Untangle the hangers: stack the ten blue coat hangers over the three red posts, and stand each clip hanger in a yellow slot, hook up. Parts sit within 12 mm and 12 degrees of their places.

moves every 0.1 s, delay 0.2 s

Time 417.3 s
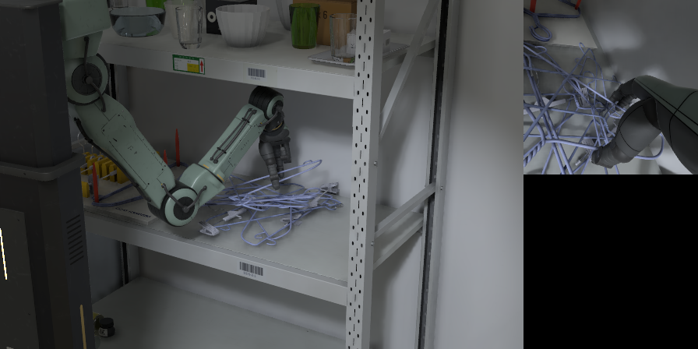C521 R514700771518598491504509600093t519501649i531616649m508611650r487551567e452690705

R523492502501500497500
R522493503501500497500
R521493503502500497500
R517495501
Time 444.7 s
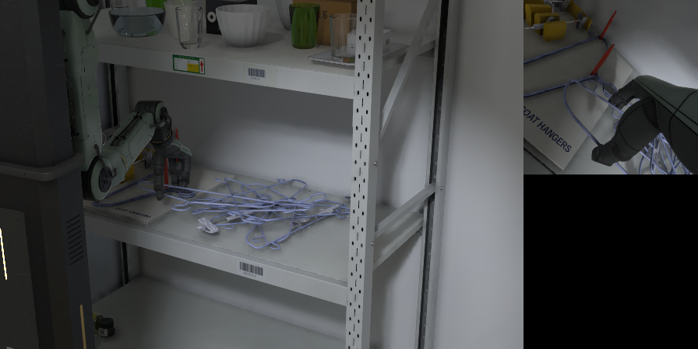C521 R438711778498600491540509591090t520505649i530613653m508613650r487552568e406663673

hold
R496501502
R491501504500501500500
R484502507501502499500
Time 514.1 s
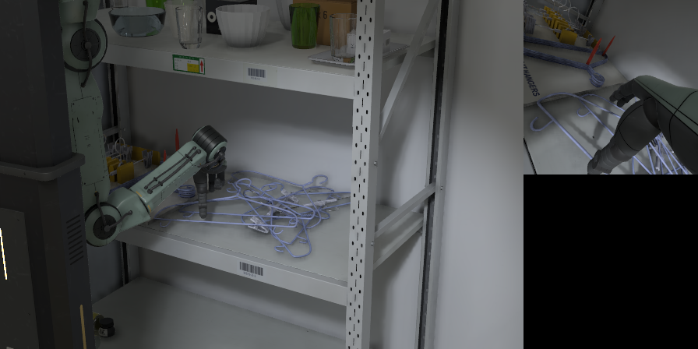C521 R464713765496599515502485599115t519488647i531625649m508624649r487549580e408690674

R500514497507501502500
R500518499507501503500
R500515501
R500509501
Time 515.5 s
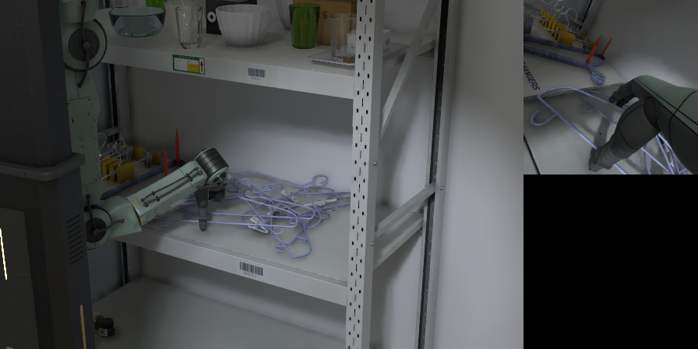C521 R464721765493597525505475597103t520496649i531618650m509619650r487549580e404690671

Rt500497500
Ri500501500m500496500
Rm500496500
Rt500501500i499500500m500500499
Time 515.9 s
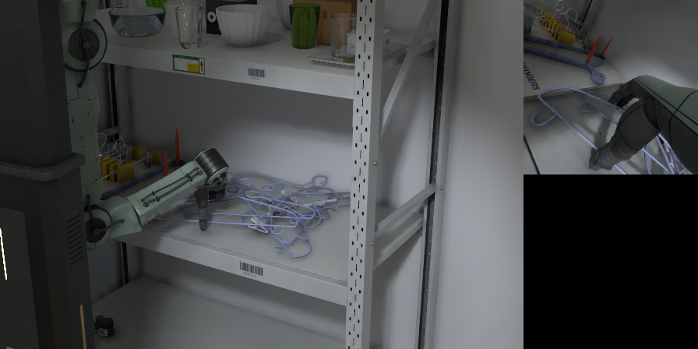C521 R464721765493597525505475597103t519493649i531616650m509615650r487549580e404690671

Rt500512502i499494501m500496500r500500498
Rt501522503i499489501m499492500r500500496
Rt501525502i500488501m499488500
Rt500523502m500488500r500500496
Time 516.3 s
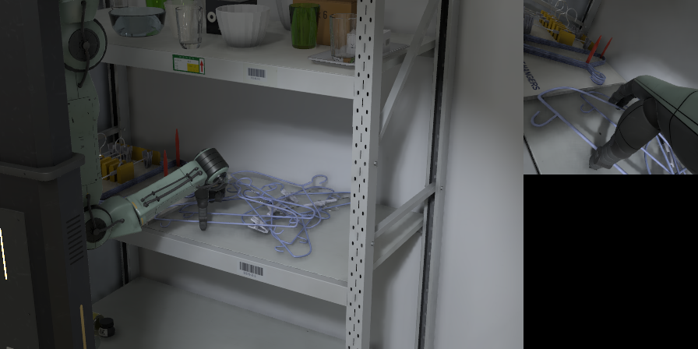C521 R464721765493597525505475597098t520497650i530615650m508614650r487549578e404690671

Rt500523501i500487501m500488499r500500497
Ri499487501r500500497
Rr500501497
Rm500489500r500501497
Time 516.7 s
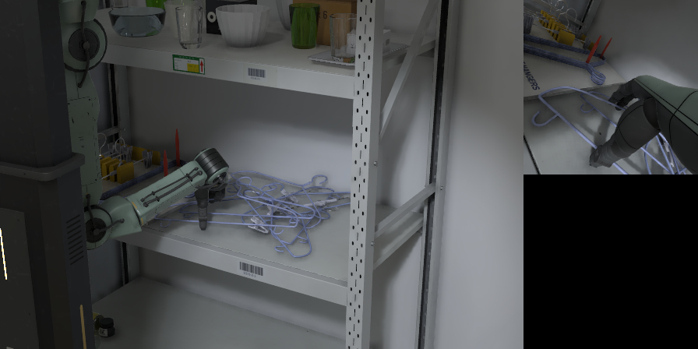C521 R464721765493596525505475597096t520497649i531613650m508612650r487549573e404690670

hold
Rr500501497
R500496500501500500500
R500491499502500499500
R500486499502500499500t500523502r500501499
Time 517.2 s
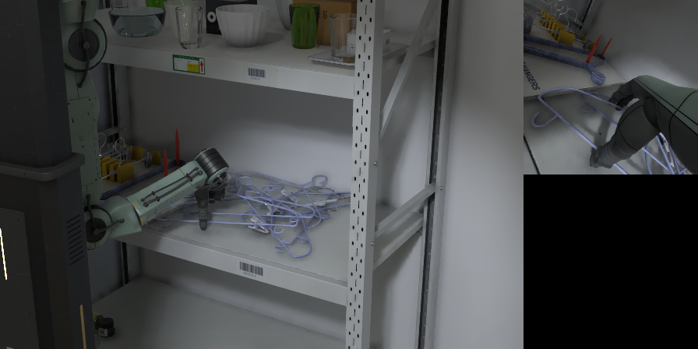C521 R464721765493596526505475597096t519497649i530613650m508612650r487550569e404690670

R499481499503499500500
R499479500503499500500
R500479502502500500500
R500478504501500501500
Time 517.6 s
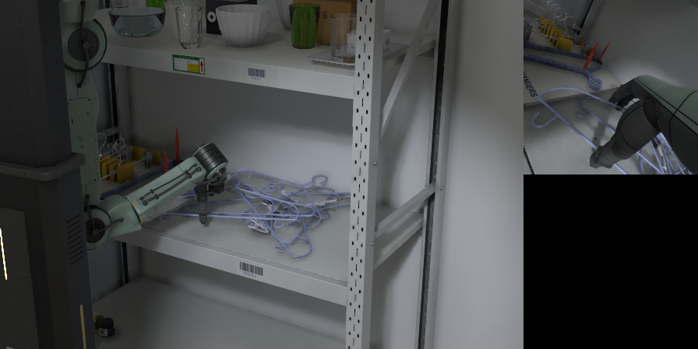C521 R464714765494595530504471596096t519497649i530613650m508612650r487551568e404690670

R499477506501500502500
R499476506
R499476505500500502500
R499481503
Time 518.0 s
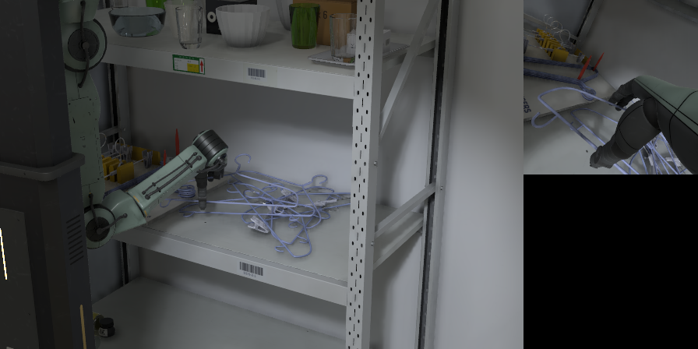C521 R463704767492595531505469595096t519497649i530613650m508612650r487551568e407690673

R500487501
R500493501
hold
hold
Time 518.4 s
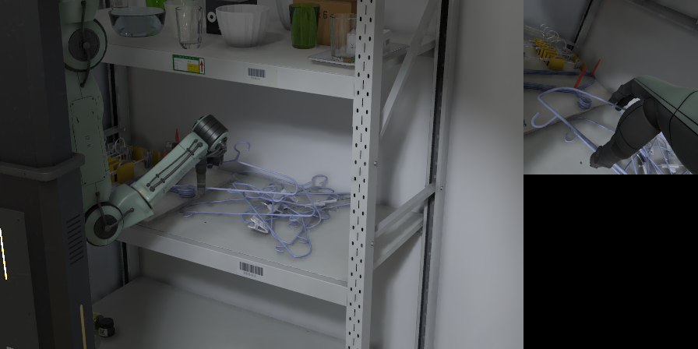C521 R463697768491595531505469595096t519497649i530613650m508612650r487551568e410690675

R500505499
R500510498
R500516497499500499500
R500521496498500499500
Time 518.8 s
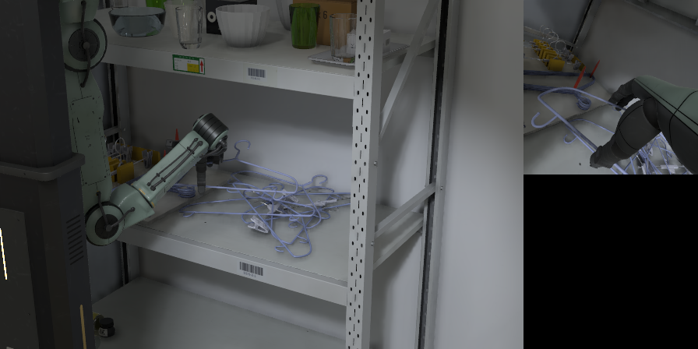C521 R463698768491595531505469595096t519497649i530613650m508612650r487551568e409690674

R500523496498500499500
R500522496499501499500
R500519496499501499500
R500513497
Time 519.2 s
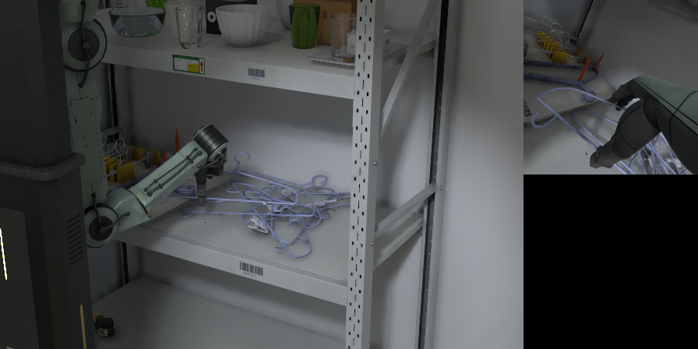C521 R463707766492595529505471596096t519497649i530613650m508612650r487551568e406690672

R499499501499500500500
R499484504500500501500
R500477505500500501500
R500477505500500502500
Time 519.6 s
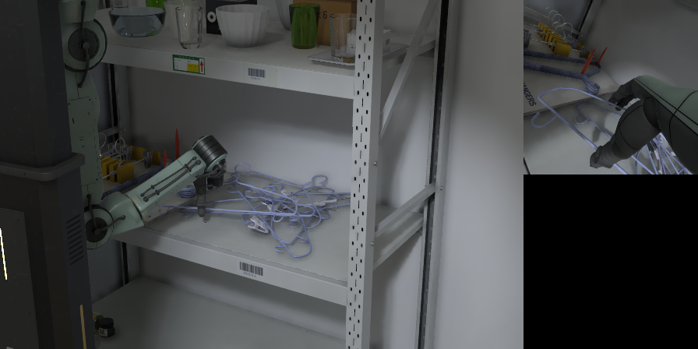C521 R463710766492596528505472596096t519497649i530613650m508612650r487551568e406690672

R499481505
R499488503
R500494502
hold
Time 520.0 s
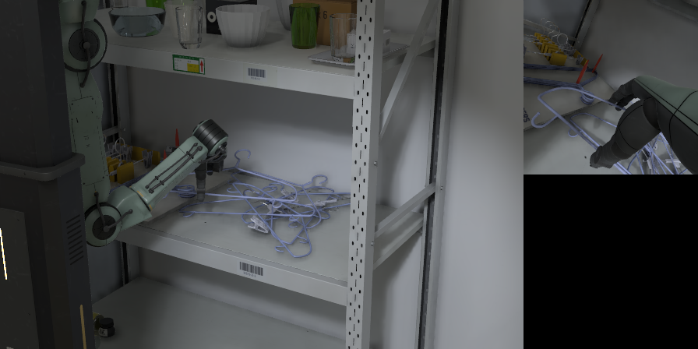C521 R463701768490595528506472596096t519497649i530613650m508612650r487551568e409690675

R500500500
hold
R499500500
R496499503500503500500
R493497507499506501500
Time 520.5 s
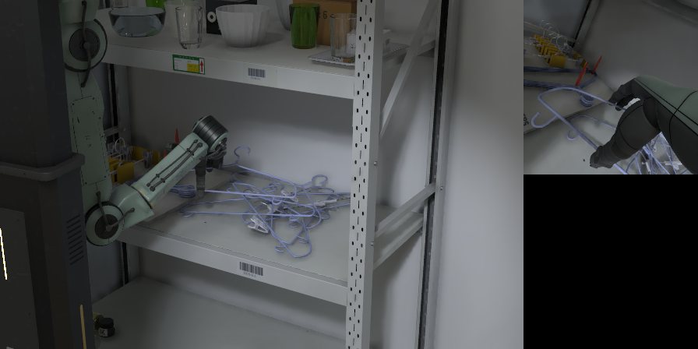C521 R463700768490595528506472596096t519497649i530613650m508612650r487551568e409690675

R486494513499511501500
R480492518499516500500
R477492519498518500500
R477492519498517500500
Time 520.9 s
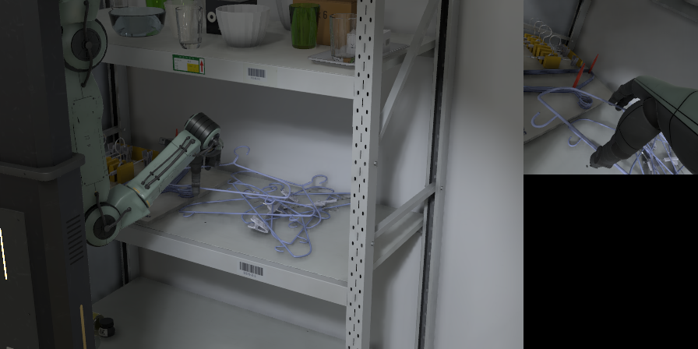C521 R458698772493596528519474595096t519497649i530613650m508612650r487551568e406690672

R478492519499517500500
R479492519499517500500
R478491519499516500500
R478491520498516500500
